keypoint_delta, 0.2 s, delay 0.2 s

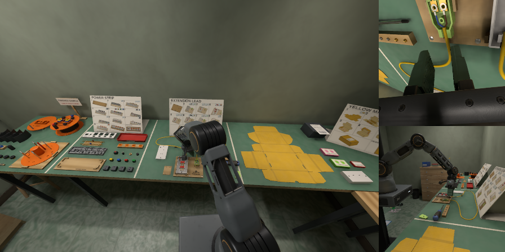R 39 682 516, 45 89 -4, -89 45 9, 26. Base. Camera 745, 0 65 76, 100 0 0

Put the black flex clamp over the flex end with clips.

R440488573434539508416511506 B500500500
